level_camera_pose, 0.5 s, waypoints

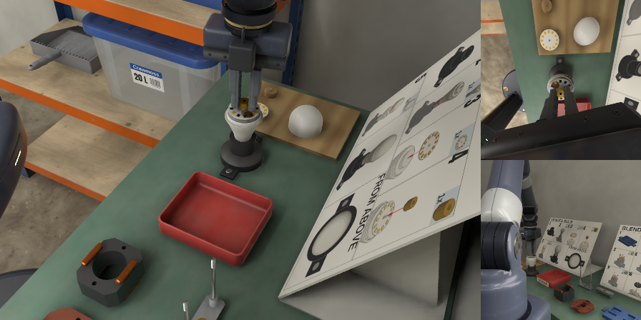R 20 429 563, 0 100 -1, 98 0 -21, 14. Camera 547, 2 70 71, 100 -3 0
R505607391500600499598500479014

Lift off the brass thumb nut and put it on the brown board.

R505607391500600500562500578010
